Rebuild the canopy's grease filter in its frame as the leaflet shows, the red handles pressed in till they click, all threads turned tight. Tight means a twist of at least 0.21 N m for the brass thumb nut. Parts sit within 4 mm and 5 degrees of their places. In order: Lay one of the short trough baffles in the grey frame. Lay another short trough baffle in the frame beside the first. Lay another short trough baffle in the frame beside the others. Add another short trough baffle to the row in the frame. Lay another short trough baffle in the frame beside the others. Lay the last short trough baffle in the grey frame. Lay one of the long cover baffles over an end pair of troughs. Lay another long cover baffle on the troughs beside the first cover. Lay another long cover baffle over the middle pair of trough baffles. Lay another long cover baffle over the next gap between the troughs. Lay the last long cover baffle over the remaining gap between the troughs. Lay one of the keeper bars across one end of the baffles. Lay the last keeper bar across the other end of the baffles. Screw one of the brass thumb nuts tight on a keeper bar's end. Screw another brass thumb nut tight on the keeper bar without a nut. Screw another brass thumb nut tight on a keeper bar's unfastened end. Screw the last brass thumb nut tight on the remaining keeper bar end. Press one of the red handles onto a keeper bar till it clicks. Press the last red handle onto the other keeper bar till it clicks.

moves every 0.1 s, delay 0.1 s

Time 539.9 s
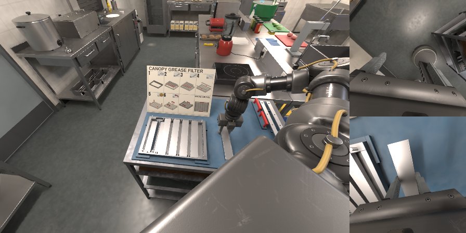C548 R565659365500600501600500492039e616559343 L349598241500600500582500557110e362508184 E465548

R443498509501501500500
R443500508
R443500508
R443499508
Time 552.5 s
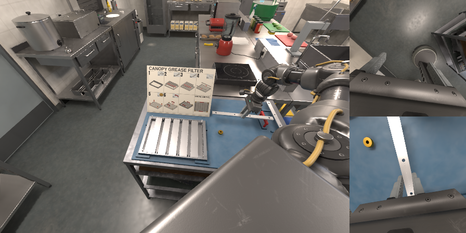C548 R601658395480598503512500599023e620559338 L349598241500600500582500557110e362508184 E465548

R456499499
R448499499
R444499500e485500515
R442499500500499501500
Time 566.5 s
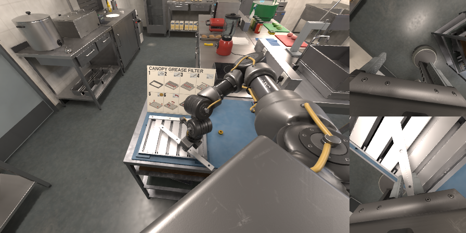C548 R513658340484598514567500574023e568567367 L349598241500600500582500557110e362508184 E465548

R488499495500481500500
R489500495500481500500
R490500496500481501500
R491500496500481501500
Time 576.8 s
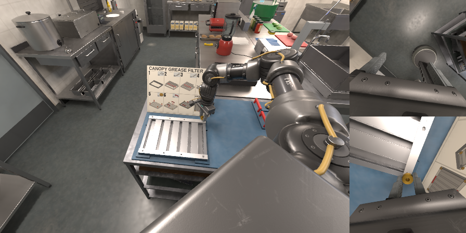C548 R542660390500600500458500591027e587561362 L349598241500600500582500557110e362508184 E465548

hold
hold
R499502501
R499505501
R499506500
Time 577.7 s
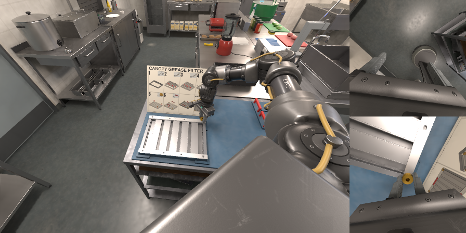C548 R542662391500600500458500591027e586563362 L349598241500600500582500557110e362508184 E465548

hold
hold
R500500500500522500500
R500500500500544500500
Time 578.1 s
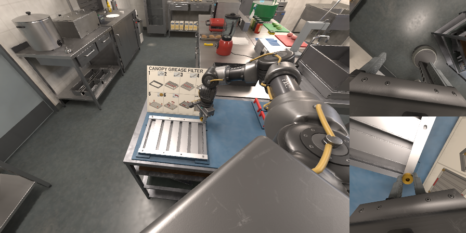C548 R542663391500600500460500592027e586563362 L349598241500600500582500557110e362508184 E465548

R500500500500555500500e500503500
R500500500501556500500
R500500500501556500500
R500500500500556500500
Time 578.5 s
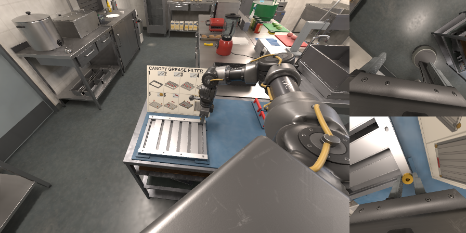C548 R542663391500600500525500597027e586564362 L349598241500600500582500557110e362508184 E465548

R500500500501556500500
R500500500501556500500
R500500500500557500500
R500500500500556500500e499504500
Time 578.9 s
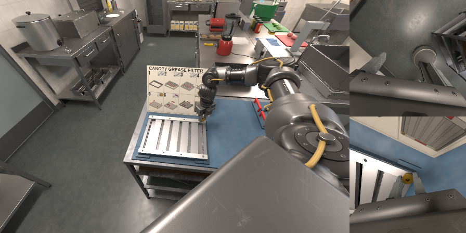C548 R542663391500600500587500549027e587567361 L349598241500600500582500557110e362508184 E465548

R500500500501557500500
R500500500501556500500
R500500500500556500500
R500500500500557500500
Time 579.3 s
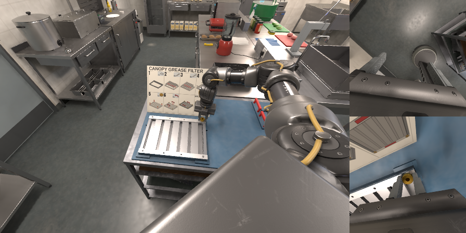C548 R542663391500600500596500472027e588569360 L349598241500600500582500557110e362508184 E465548

R500500500500557500500e498503501
R500501500500556500500
R500501500500556500500
R501501500500556500500
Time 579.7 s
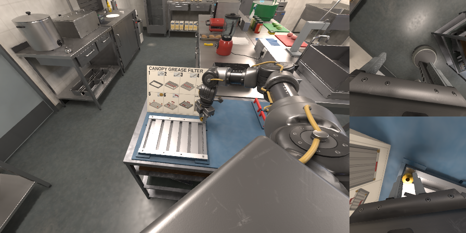C548 R542663391500600500547500412027e588570360 L349598241500600500582500557110e362508184 E465548

R501501500500557500500
R501501500500556500500
R501501500500556499500e499502500
R500501500500557499500e498498501
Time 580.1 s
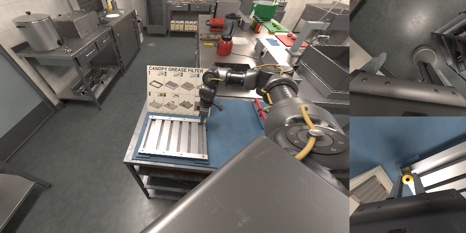C548 R542663391500600500469500405027e588573359 L349598241500600500582500557110e362508184 E465548

R500501500501557500500
R500501500501556500500e500500500
R500501499501556500500
R500501499500553500510
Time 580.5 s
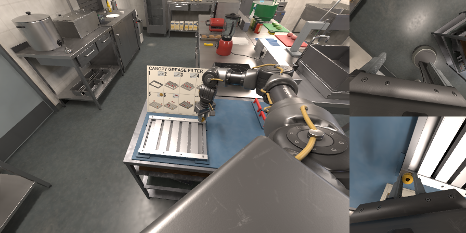C548 R542663391500600500410500456027e588573360 L349598241500600500582500557110e362508184 E465548

R500501499500535500509
R500501499500514499500
R500500500500503500500
R500499500500497500500
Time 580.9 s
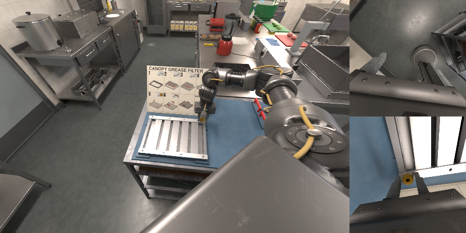C548 R542663391501600500400501506036e588574359 L349598241500600500582500557110e362508184 E465548

R500500500500477500500
R500500500500455500500
R500500500500444500500
R500500500500441500500e499493502
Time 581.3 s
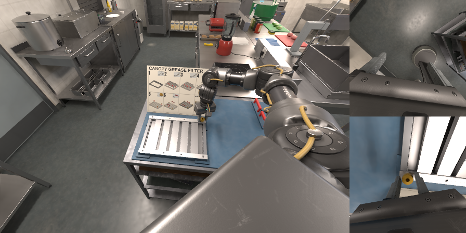C548 R542663391501600500403501475036e588574359 L349598241500600500582500557110e362508184 E465548

R500500500499441500500
R500499500499441500500
R500500500500441500500
R500500500500441500500
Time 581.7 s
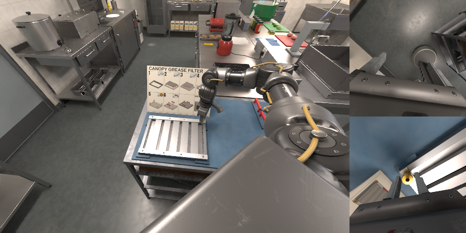C548 R542663391500600500463500407036e588571360 L349598241500600500582500557110e362508184 E465548

R501500500500441500500
R500500500500441500500e497493503
R500499500500441500500
R500499500500441500500
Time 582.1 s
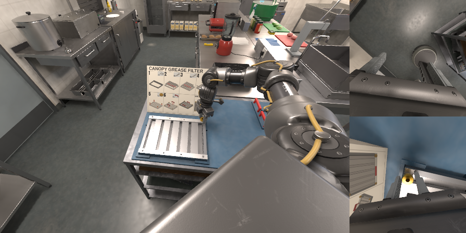C548 R542663391501600500535500406036e587570360 L349598241500600500582500557110e362508184 E465548

R501500500499442500500
R500500500499442500500
R500500500500441500500
R500500499500441500500e498494502
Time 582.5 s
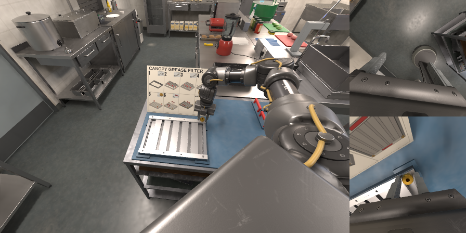C548 R542663391501600500596499473036e587568361 L349598241500600500582500557110e362508184 E465548

R500500500500441500500
R499499500500441500500
R500500500500441500500
R500500500499440500500e497492502
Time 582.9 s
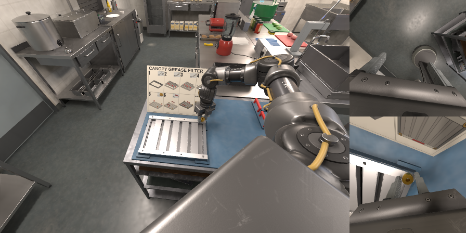C548 R542663391501600500584499554036e586565362 L349598241500600500582500557110e362508184 E465548

R500500500499441500500
R500499500500441500500
R500500500500442500500
R501500500500441500500
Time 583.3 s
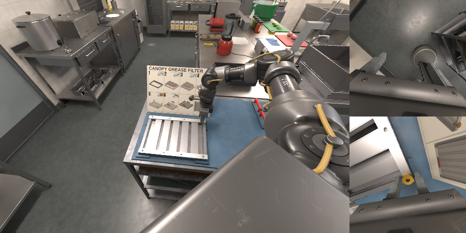C548 R542663391501600500516500599036e585563362 L349598241500600500582500557110e362508184 E465548

R500500500499441500500
R500500500499445500464e496492502
R500500500500464500500
R500499500500485500500
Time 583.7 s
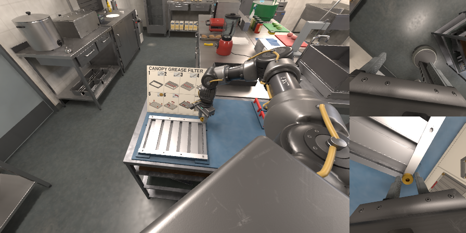C548 R542663391501600500442500581034e584560363 L349598241500600500582500557110e362508184 E465548

hold
hold
hold
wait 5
R500499500500523500500
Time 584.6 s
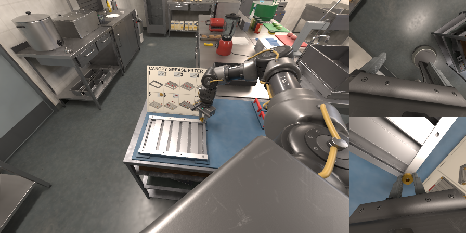C548 R542663391501600500437500578027e584560363 L349598241500600500582500557110e362508184 E465548

R500499500500546500500
R500499500500558500500
R500499500501558500500
R500499500501559500500
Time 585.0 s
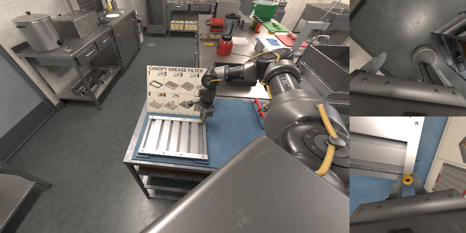C548 R542663390501600500483500599027e585562363 L349598241500600500582500557110e362508184 E465548

R500499500501560500500e502503499
R500499500501559500500
R500499500501559500500
R500499500501559500500
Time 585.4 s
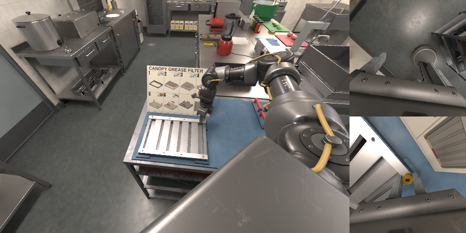C548 R542663390500600500562500579027e586564362 L349598241500600500582500557110e362508184 E465548

R500499500501559500500
R500499500501559499500
R500499500501559499500e499504500
R500499500500559500500
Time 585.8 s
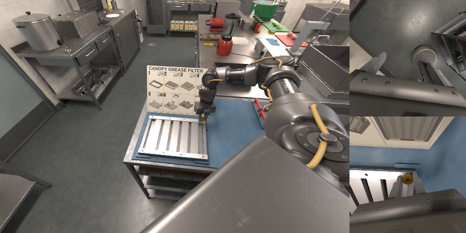C548 R542663390500600500600500506027e587567361 L349598241500600500582500557110e362508184 E465548

R500499500500559500500
R500499500500559500500
R500499500501559500500
R500499500501560499500e499503500
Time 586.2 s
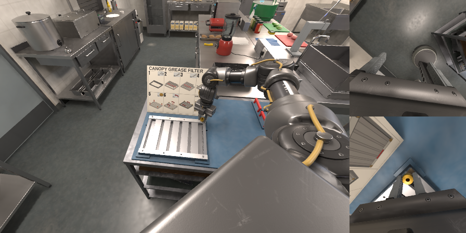C548 R542663390500600500572500430027e587569361 L349598241500600500582500557110e362508184 E465548

R500499500500560500500
R500499500500559500500
R500499500500559500500
R500499500501559500500
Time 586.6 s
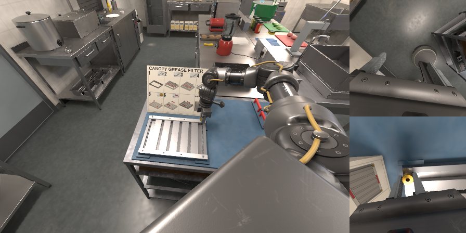C548 R542663391501600500495500400027e588571360 L349598241500600500582500557110e362508184 E465548

R500499500501559500500e501502499
R500499500501559500500
R500499500501559500500
R500499500500559500500
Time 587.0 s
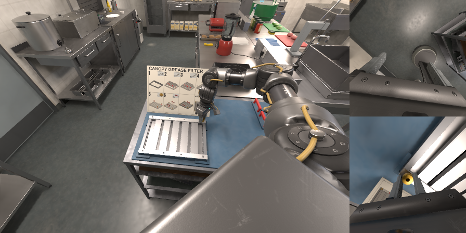C548 R542664391500600500423500436027e588572360 L349598241500600500582500557110e362508184 E465548

R500499500500556500510
R500499500501536500509
R500499500501515500500
hold
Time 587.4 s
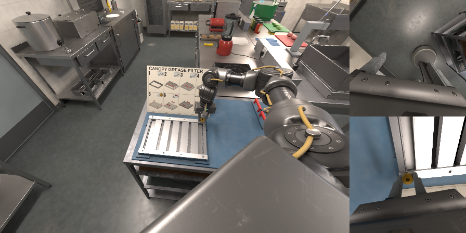C548 R542664391500600500400500503035e588575359 L349599241500600500582500557110e362508184 E465548

R500500499499497500500
R500500500499477500500
R500500500500455500500e499494502
R500500500500443500500
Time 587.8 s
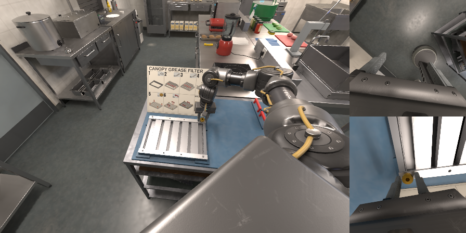C548 R542663391500600500400500494036e588575359 L349599241500600500582500557110e362508184 E465548

R501500500500441500500
R500500499500441500500
R500500499500441500500
R500500500500441500500e498492503
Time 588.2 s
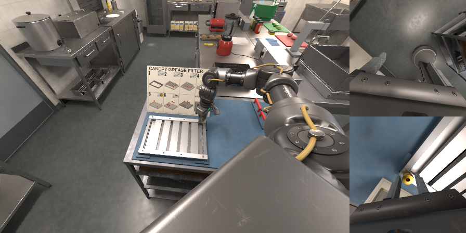C548 R542664391500600500436500423036e588572360 L349599241500600500582500557110e362508184 E465548

R501500500500441500500
R500499501500441500500
R500499500500441499500
R500500500500441500500
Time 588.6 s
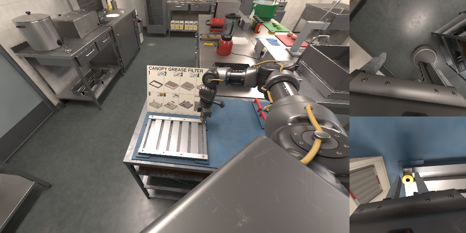C548 R542663391500600500514500401036e588569360 L349598241500600500582500557110e362508184 E465548

R500500500499441500500
R500500500499442500500
R500500500500441500500e498493502
R500500500500441500500
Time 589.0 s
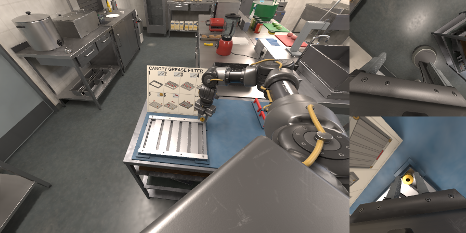C548 R542663391501600499583499445036e587568361 L349598241500600500582500557110e362508184 E465548

R500499499500441500500
R500499499500442500500
R500500500500441500500
R500500501500441500500e496493503
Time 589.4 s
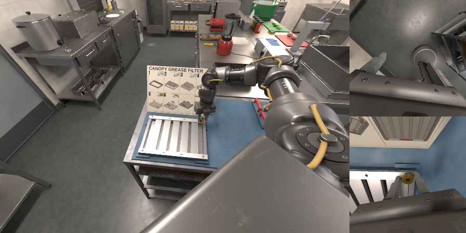C548 R542663391501600500597499524036e586566362 L349598241500600500582500557110e362508184 E465548

R500500500499441500500
R500499500499441500500
R500500500500441500500
R500500500500441500500
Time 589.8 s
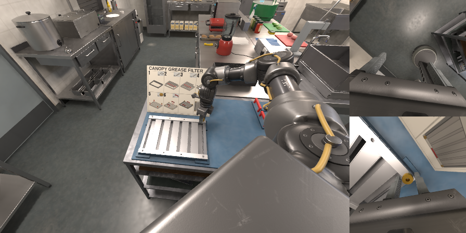C548 R542663391501600500546500589036e585563362 L349598241500600500582500557110e362508184 E465548

R501500500499441500500
R500499500499441500500e496492502
R500500500500445500464
R500500500500464500500
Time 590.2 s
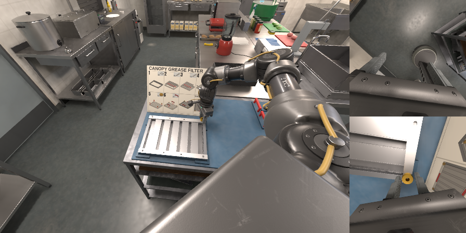C548 R542663391501600500465500594036e584561363 L349598241500600500582500557110e362508184 E465548

R500500499500485500500
R500500500
hold
hold
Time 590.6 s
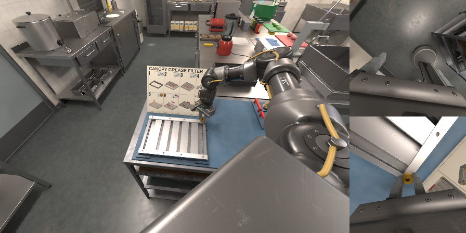C548 R542664391501600500436500577026e584560363 L349599241500600500582500557110e361508184 E465548

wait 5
R500501500
hold
hold
R500501500500523500500
R500501500500547500500
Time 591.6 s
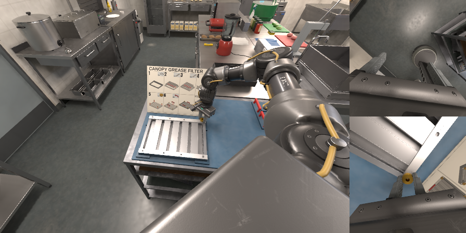C548 R542664391501600500438500579026e584561363 L349599241500600500582500557110e362508184 E465548

R500501500500559500500
R500501500500559500500e503504498
R500501500501559500500
R500501500501559500500
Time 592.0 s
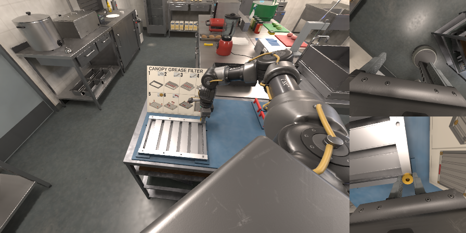C548 R542663391501600500514500599026e585562363 L349598241500600500582500557110e362508184 E465548

R500501500501559500500
R500501500501559500500
R500501500501560500500
R500501500501560500500e500503500
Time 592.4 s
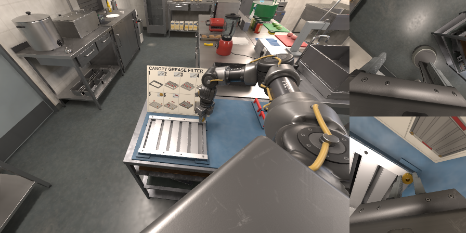C548 R542663391500600500583500556026e586565362 L349598241500600500582500557110e362508184 E465548

R500501501501560500500
R500501501501558500500
R500501501500559500500
R500501500500559500500
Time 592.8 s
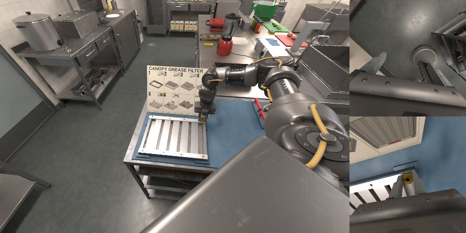C548 R542663391500600500597500475026e587567361 L349598241500600500582500557110e362508184 E465548

R500501500500559500500
R501501500500560500500
R501501500500559499500e500503499
R501501500500559499500
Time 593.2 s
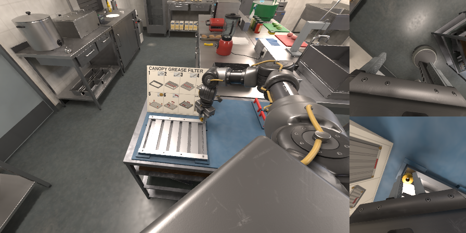C548 R542663391500600500546500411026e588569360 L349598241500600500582500557110e362508184 E465548

R501501500501559500500
R501501500501559500500
R501501500500559500500
R501501500500559500500
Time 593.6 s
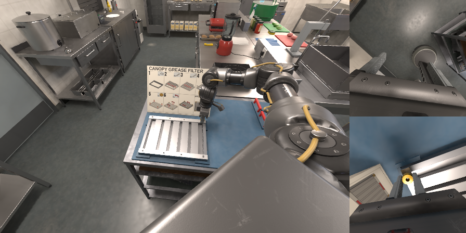C548 R542664391500600500466500406026e588571360 L349599241500600500582500557110e362508184 E465548

R501501500500560500500e501503499
R501501500500559500500
R500501500500559500500
R500501500501555500510
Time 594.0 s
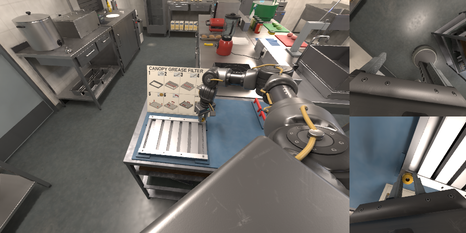C548 R542664391500600500407500463026e588573360 L349598241500600500582500557110e362508184 E465548

R500501500500536500500
R500501500500515500500
hold
R500500499500496500500
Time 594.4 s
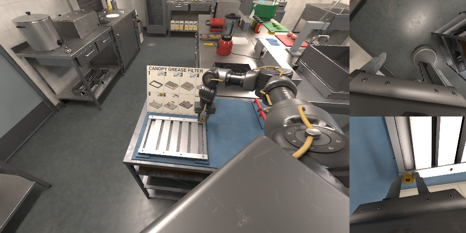C548 R542664391500600500400500506036e588575359 L349598241500600500582500557110e362508184 E465548

R500499499500477500500
R500499500500456500500
R500500500500444500500e498491503
R500500500500441500500
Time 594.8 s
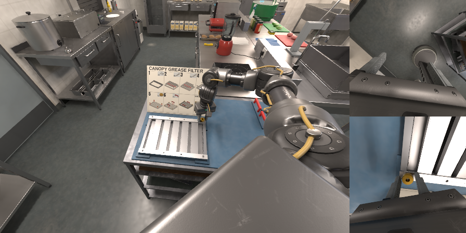C548 R542664391500600500406500466036e588574359 L349598241500600500582500557110e362508184 E465548

R500499500500440500500
R500500500500441500500
R500500500500442500500
R501500500500442499500
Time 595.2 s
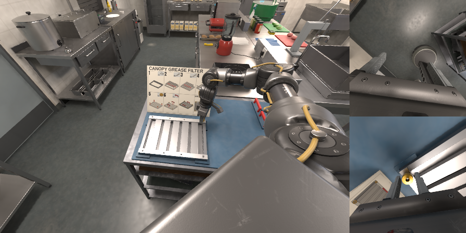C548 R542664391500600500463500407036e588572360 L349598241500600500582500557110e362508184 E465548

R501500500500441499500
R500500500499441500500
R499499500499440500500e498493502
R500500500500441500500
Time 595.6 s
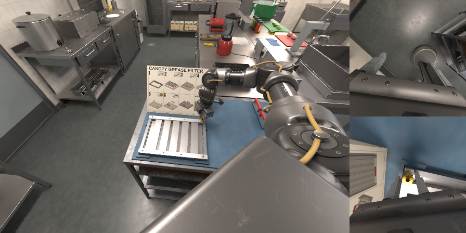C548 R542664391501600500544500410036e587570360 L349598241500600500582500557110e362508184 E465548

R500500500500441500500
R501500500500441500500
R500499500500441500500
R500500500499440500500e499492501
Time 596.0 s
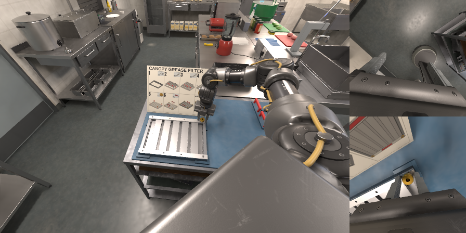C548 R542664391501600500596499473036e587568361 L349598241500600500582500557110e362508184 E465548

R500500500499441500500
R499500500500441500500
R500500500500441500500
R500500500500441500500
